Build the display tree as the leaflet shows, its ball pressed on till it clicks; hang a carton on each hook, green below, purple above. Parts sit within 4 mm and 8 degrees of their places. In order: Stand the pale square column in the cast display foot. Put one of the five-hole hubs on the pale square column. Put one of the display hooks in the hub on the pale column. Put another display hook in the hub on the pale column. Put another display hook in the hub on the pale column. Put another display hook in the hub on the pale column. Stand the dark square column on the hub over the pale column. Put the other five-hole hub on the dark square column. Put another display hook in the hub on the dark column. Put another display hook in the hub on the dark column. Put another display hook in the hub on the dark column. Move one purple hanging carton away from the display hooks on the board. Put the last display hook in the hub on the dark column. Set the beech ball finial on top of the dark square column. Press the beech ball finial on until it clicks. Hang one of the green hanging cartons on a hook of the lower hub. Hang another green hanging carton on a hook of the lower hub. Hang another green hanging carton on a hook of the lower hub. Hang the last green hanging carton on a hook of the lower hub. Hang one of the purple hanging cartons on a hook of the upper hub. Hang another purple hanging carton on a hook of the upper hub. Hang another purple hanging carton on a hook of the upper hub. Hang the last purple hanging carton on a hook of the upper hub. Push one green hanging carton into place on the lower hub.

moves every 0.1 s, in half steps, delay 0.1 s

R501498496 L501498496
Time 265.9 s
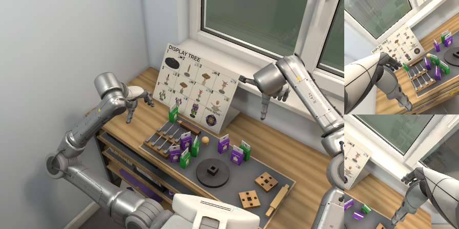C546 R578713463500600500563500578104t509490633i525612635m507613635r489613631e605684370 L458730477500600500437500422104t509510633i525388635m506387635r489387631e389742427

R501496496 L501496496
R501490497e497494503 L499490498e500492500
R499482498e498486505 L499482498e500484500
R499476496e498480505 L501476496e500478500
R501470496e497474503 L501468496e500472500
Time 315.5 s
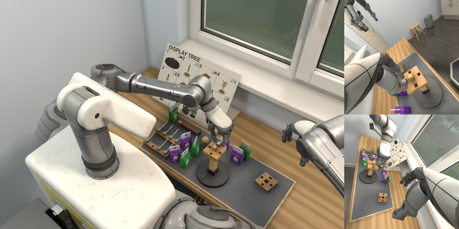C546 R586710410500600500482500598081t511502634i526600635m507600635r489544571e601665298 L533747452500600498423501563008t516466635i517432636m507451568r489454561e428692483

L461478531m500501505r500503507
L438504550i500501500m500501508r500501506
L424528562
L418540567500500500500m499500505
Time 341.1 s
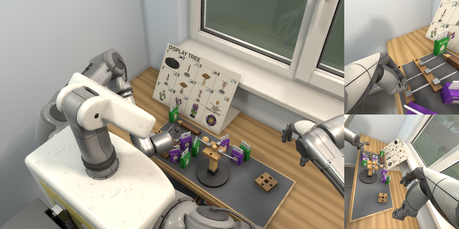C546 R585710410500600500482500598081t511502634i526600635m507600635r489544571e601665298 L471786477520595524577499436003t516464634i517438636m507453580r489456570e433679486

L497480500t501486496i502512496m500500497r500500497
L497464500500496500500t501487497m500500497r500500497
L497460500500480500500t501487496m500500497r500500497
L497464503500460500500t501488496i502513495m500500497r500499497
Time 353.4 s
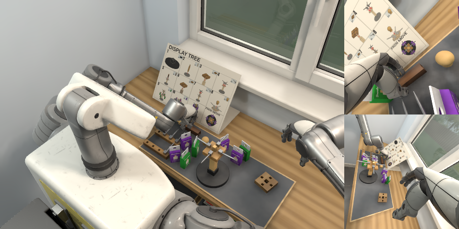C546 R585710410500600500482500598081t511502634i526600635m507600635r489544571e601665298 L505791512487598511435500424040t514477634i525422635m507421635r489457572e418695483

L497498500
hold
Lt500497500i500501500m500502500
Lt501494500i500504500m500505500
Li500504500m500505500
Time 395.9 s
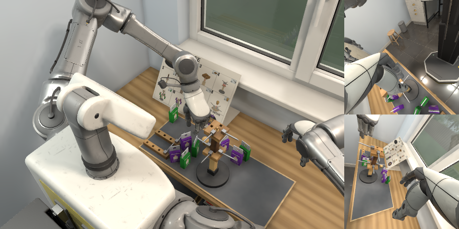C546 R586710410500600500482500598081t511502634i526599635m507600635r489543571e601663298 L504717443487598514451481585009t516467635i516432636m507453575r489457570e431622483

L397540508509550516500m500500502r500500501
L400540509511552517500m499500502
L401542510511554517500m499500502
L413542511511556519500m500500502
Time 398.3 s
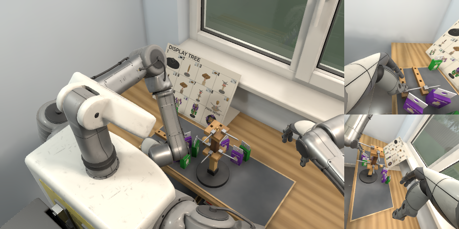C546 R586710410500600500482500598081t511502634i526599635m507600635r489543571e601663298 L476775470537578550583497444009t516467635i516432636m507453580r489457571e471668473

L501512502
hold
hold
hold
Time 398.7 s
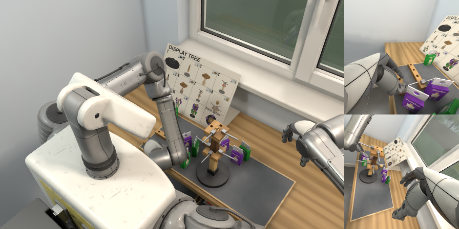C546 R586710410500600500482500598081t511502634i526599635m507600635r489543571e601663298 L478779471539578549578501437009t516467635i516432636m507453580r489457571e470673473

L497516500499500498500
L497534500
L496536498
L496530498
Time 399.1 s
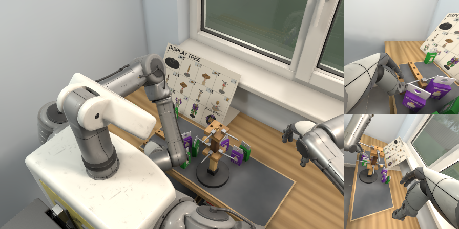C546 R586710410500600500482500598081t511502634i526599635m507600635r489543571e601663298 L478783471539578548578500437009t516467635i516432636m507453580r489457571e469676473

L497516500
hold
hold
Lt500497500i500504500
Lt501494500i501507500
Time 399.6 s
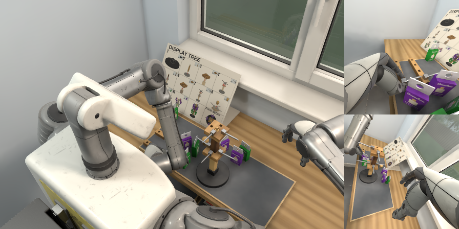C546 R586710410500600500482500598081t511502634i526599635m507600635r489543571e601663298 L478787471539578548577500437009t516467635i516432636m507453580r489457571e469680472

Li501507500
Lt501494500i501507500
L497500500t501495498i501505498
Lt501490497i502510496m500500498r500499498
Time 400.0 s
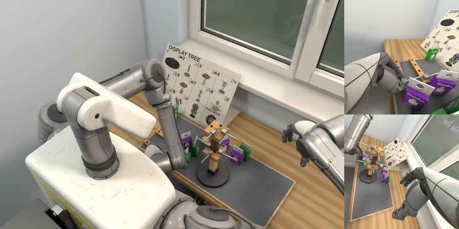C546 R586710410500600500482500598081t511502634i526599635m507600635r489543571e601663298 L478787471539578548578500437003t516464635i517437637m507453580r489457571e469680472

Lt501486495i502514494m500500496r500500497
Lt502485495r500500497
L497496500t502485495m500500497r500500497
L497480500t501485496m500500497r500500497
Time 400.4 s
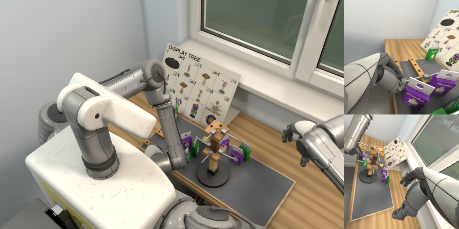C546 R586710410500600500482500598081t511502634i526599635m507600635r489543571e601663298 L478787471539578548578500437002t516464635i517439636m507453577r489457569e469680472

L493460498t501485495m500500497r500500497
L475446489t501486496m500500497r500500497
L456436479501500502500t501486496m500500497r500499497
L440428472t501486496m500500497r500499497
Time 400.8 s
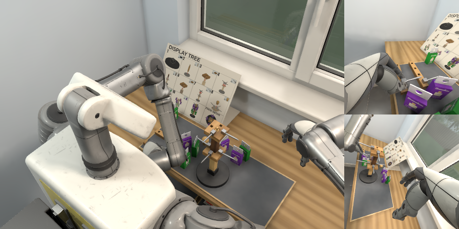C546 R586710410500600500482500598081t511502634i526599635m507600635r489543571e601663298 L476780470539578548577500437002t516464634i517439636m507452574r489456565e469674474

L432422469501500502500
L438416466504500502500t501486496m500500497r500499498e499460508
L449410465504500502500t501486496m500500497r500499498e506460500
L480404464504500502500t501486496m500499497e515448496
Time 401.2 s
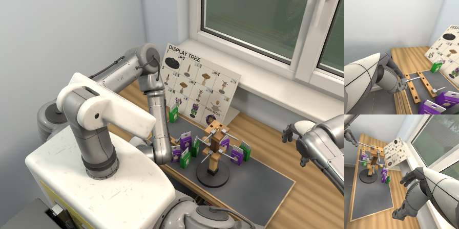C546 R586710410500600500482500598081t511502634i526599635m507600635r489543571e601663298 L463763463538579549577502436002t516464635i517439636m507452570r489455562e467666476

L510400465504500502500t501486496r500499499e522436489
L537406469t501486496e533422477
L558412472503500503500t501486496e550400457
L573420478t501486495e544396453
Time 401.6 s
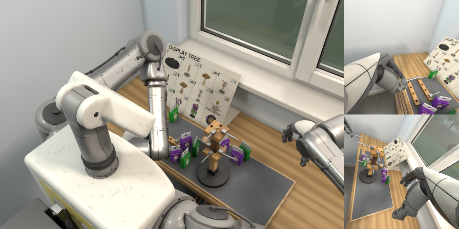C546 R586710410500600500482500598081t511502634i526599635m507600635r489543571e601663298 L465740456537578550577504436003t516464635i517439636m507451568r489454560e475647471

L583426480503500500500e526404462
L589436485
L593444489
L596450492503502500500e519430458
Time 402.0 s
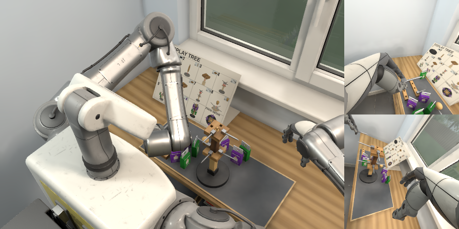C546 R586710409500600500482500598081t511502634i526599635m507600635r489543571e601663298 L482727452536578551577506436002t516464634i517439636m507451568r489454560e478633465

L599454493e527430446
L601456493e519446455
L601454493
L599456493500502500500
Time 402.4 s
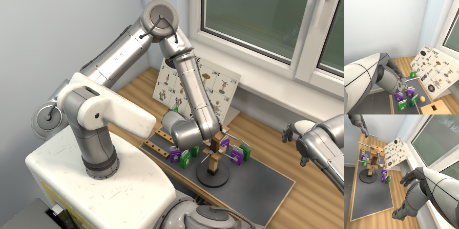C546 R586710410500600500482500598081t511502634i526599635m507600635r489543571e601663298 L503717451536578552577508436002t516464634i517439636m507451568r489454560e483619455

L597458494
L595468495
L588482496502502499500
L556514498
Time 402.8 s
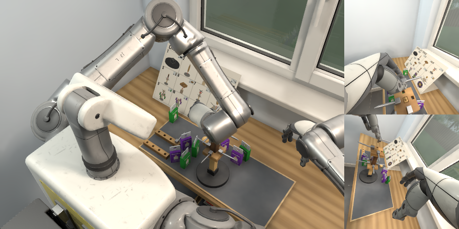C546 R586710410500600500482500598081t511502634i526599635m507600635r489543571e601663298 L526708450535578552577508436002t516464634i517439636m507451568r489454560e487615449

L523540502
L503534503
hold
hold
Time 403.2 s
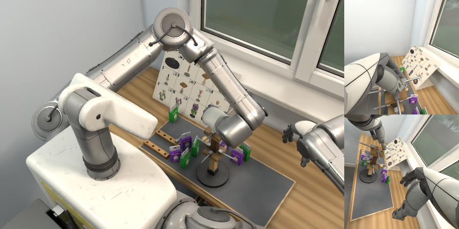C546 R586710410500600500482500598081t511502634i526599635m507600635r489543571e601663298 L534713450535578552576509436002t516464634i517439636m507451568r489454560e491621446

hold
hold
hold
L496504501502496499500
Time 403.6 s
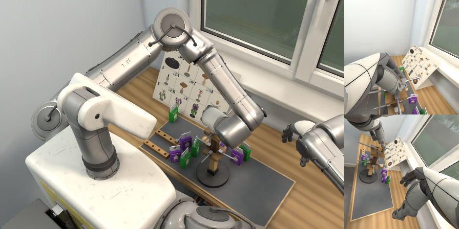C546 R586710410500600500482500598081t511502634i526599635m507600635r489543571e601663298 L534713450536578552576508436002t516464634i517439636m507451568r489454560e491621446

L493508501502494496500
L493510501502496496500
L494514500
L494522500500498500500
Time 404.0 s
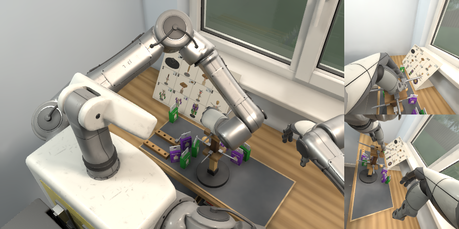C546 R586710410500600500482500598081t511502634i526599635m507600635r489543571e601663298 L533715450536576554578507438002t516464634i517439636m507451568r489454560e492623446

L493526501
L496516501
L497504500
hold
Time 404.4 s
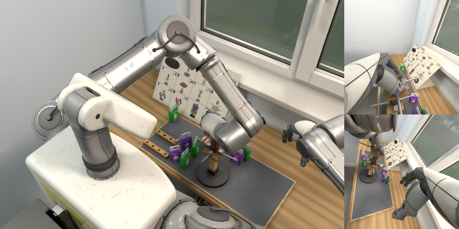C546 R586710410500600500482500598081t511502634i526599635m507600635r489543571e601663298 L533720450535576554579508439002t516464634i517439636m507451568r489454560e493626446

hold
hold
Lt501489497i501509497
Lt500496499i500503499
L496496501t500501500i500499500
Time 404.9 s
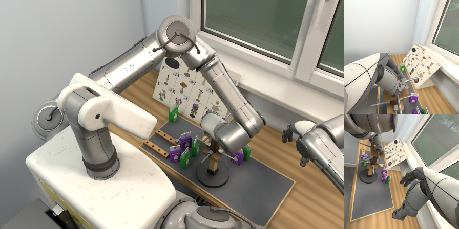C546 R586710410500600500482500598081t511502634i526599635m507600635r489543571e601663298 L533720450535576554578508438003t516464634i517439636m507451568r489454560e494626446

hold
Lt500501500
L495496497t500501500i500499500
L490482488t500503500i500497500
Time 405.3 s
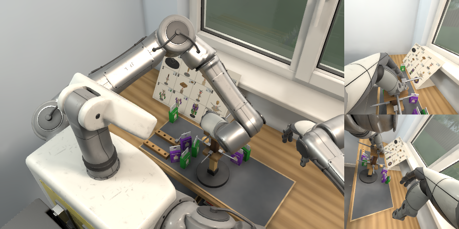C546 R586710410500600500482500598081t511502634i526599635m507600635r489543571e601663298 L533720450535576554578508438005t516465634i517437636m507451568r489454560e493626447

L482466479t499504499i499496499
L478452474t499502500i499496500m500500502r500501502
L479444476t500499500r500501505e490456488
L487444485m500502507r500501506e489446478
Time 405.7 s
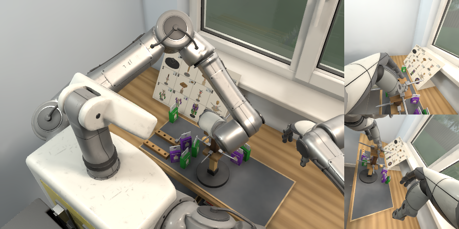C546 R586710410500600500482500598081t511502634i526599635m507600635r489543571e601663298 L530713446535576554578507438010t515469634i517433635m507451568r489454561e492621446

L495452494m500503507r500501506e489448475
L496470498m500501507r500501505e493466482
Lm500500505r500501504e498490494
Lm500499504r500501503
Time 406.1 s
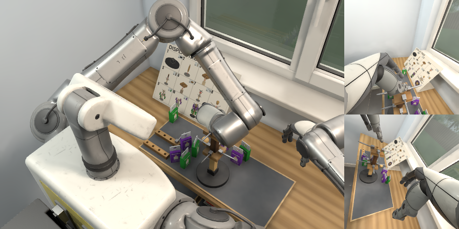C546 R586710410500600500482500598081t511502634i526599635m507600635r489543571e601663298 L529704444535576554578507438008t516467634i516432636m507454576r489456568e490610441

hold
Lm500500502
hold
hold
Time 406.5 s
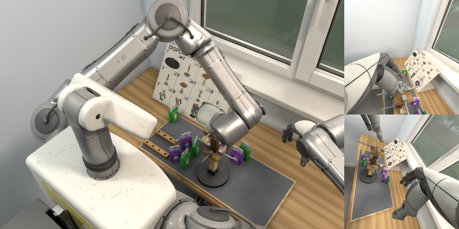C546 R586710410500600500482500598081t511502634i526599635m507600635r489543571e601663298 L529704444535576554578508438008t516467634i516432636m507453579r489457571e489610441

L497498500
Lt500501500i500498500
Lt498510502i500487502m499499512
Lt496525502i503472502m498486535
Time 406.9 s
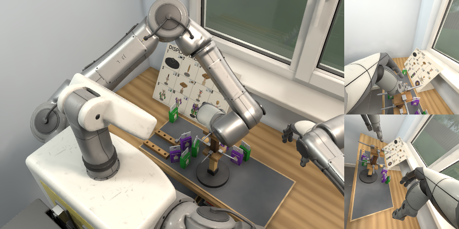C546 R586710410500600500482500598081t511502634i526599635m507600635r489543571e601663298 L529704444535576554578508438009t516467634i516431636m507454581r489457571e490610441

Lt494536500i506465500m496455551
Lt495533497i506471497m498441541
Li507483497m502450519
Li504492498m503473502
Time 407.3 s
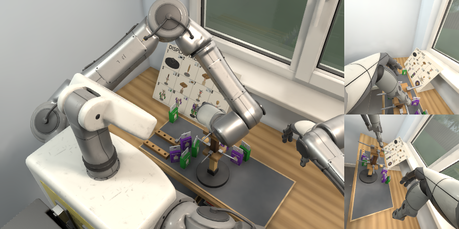C546 R586710410500600500482500598081t511502634i526599635m507600635r489543571e601663298 L529704444535576554578508438090t509505634i522393636m504405635r489457571e489610441

hold
hold
L491502508498502501500t501496501i500504501m500504500
L484506516497506503500t501492501i500507501m500509501
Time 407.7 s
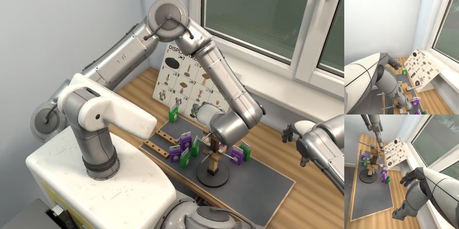C546 R586710410500600500482500598081t511502634i526599635m507600635r489543571e601663298 L529704444535577554578508438104t509510633i525387635m507388635r489457571e489610441

L481510524495508504500t502490500i500510500m500511500
L476514528495510504500t502490500i500510500m500511500
L473516533494510505500t502491500i500510500m500511500
L472520535492512506500t502490500i500510500m500511500
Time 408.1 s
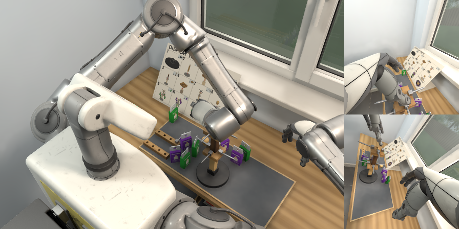C546 R586710410500600500482500598081t511502634i526599635m507600635r489543571e601663298 L524707451536580548573508432078t511496634i525402636m507403635r489457571e484610448

L471522537492512506500t502490500i500510500m500511500
L470526536494512505500t502490500i500510500m500511500
L473528533493510504500t502490500i500510500m500511500
L475530532494510505500t502490500i500510500m500511500
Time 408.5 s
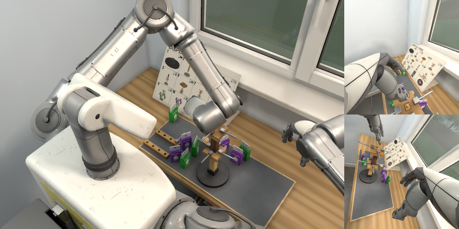C546 R586710410500600500482500598081t511502634i526599635m507600635r489543571e601663298 L519713458537584540567506426052t513484634i525415636m507417635r489457571e478612456

L476532531494510505500t502491500i500511500m500505500
L476534528494510505500t501492500i500506500m500505500
L476536528494510505500t500498500i500504500
L478538527495508504500t500498500
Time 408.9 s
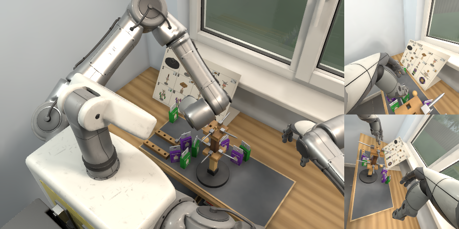C546 R586710410500600500482500598081t511502634i526599635m507600635r489543571e601663298 L515720464536587534561506421035t514475634i525424636m507424635r489457571e475614460

L478538527495508504500t500498499i500503499m500502499
L479538525495508504500t500500501i500501500m501500500
L481538524495508504500t500499500e491520518
L480540522495508504500m500499500
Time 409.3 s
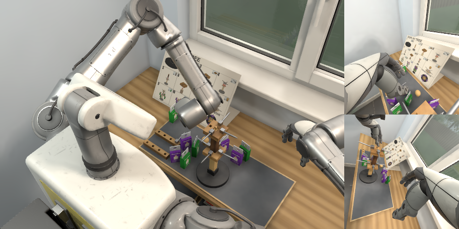C546 R586710410500600500482500598081t511502634i526599635m507600635r489543571e601663298 L511729469535589529556505417032t515474634i525426636m507426635r489457571e471619466

L481540521495508504500
L483542520497506503500
L483542520497506503500
L483542520495506504500
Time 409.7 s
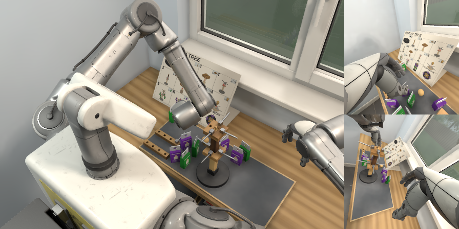C546 R586710410500600500482500598081t511502634i526599635m507600635r489543571e601663298 L508739474534591524551504414031t515473634i525426636m507425635r489457571e470624469

L484542519497506503500
L484542519496506501500
L484542519496506501500
L484544519497506503500
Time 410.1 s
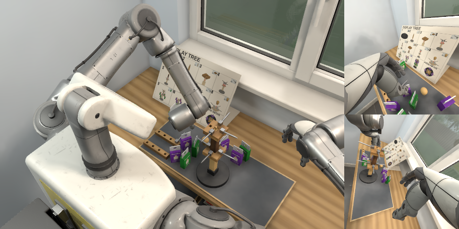C546 R586710410500600500482500598081t511502634i526599635m507600635r489543571e601663298 L505750478533592519546501411031t515473634i525426636m507425635r489457571e467632474

L484544519497508503500e484538519
L484542519497508503500e472544526
L484540516497506503500e480542520
L486538512497504503500e489536512
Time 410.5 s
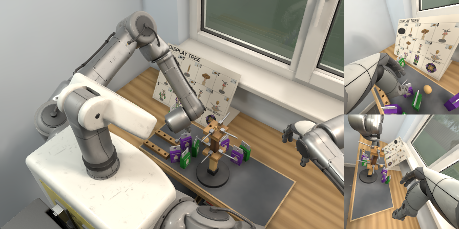C546 R586710410500600500482500598081t511502634i526599635m507600635r489543571e601663298 L502758482532594515542500409031t515473634i525426636m507425635r489457571e464639477

L491534505e501530504
L494526502e506524500
Le504514499
L497502500
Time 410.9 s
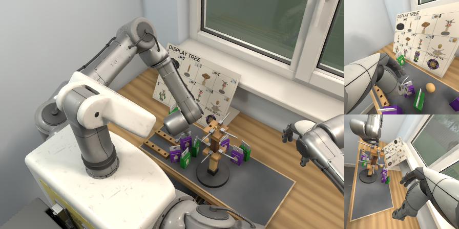C546 R586710410500600500482500598081t511502634i526599635m507600635r489543571e601663297 L501765483531594514541500409031t515473634i525426636m507425635r489457571e463645478

L497498500
hold
hold
hold
L497518500
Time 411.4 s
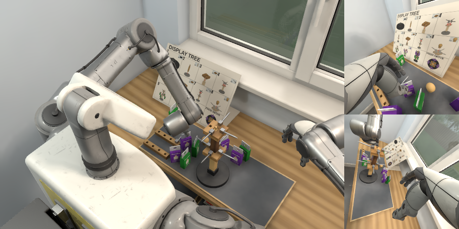C546 R586710410500600500482500598081t511502634i526599635m507600635r489543571e601663298 L501765483531594514541500409031t515473634i525426636m507425635r489457571e463646478

L497538500
L497548500
L497548500500502500500
L496546501
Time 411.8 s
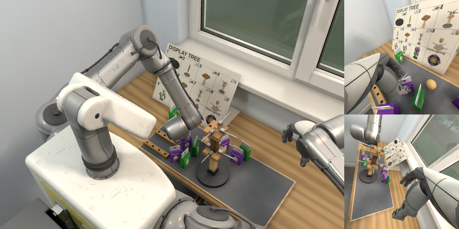C546 R586710410500600500482500598081t511502634i526599635m507600635r489543571e601663298 L501774483531594514541500409031t515473634i525426636m507425635r489457571e465652478

L496538498
L497522497
hold
L497498500
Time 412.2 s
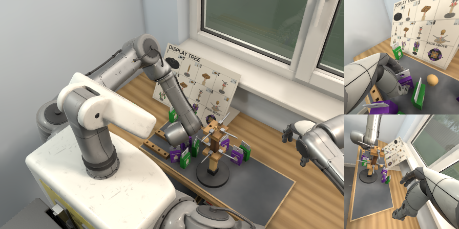C546 R586710410500600500482500598081t511502634i526599635m507600635r489543571e601663298 L501781483531594514540500408031t515473634i525426636m507425635r489457571e466659477

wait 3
Lt500497500i500505499m500503500
Lt501496500i500506499m500504500
Li500506499m500504500
Lt501497500i500504500m500504500
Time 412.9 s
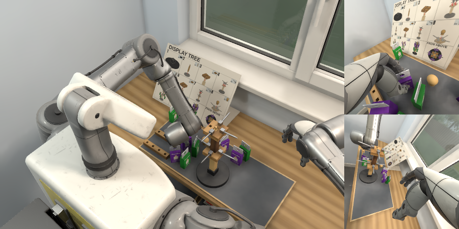C546 R586710410500600500482500598081t511502634i526599635m507600635r489543571e601663298 L501780483531594514540500408025t515470634i525431635m507428635r489457571e465659477

Lt500497500i500503500m500504500
Li500503500m500504500
Lt500502500i500498500m500504500
Lm500502500
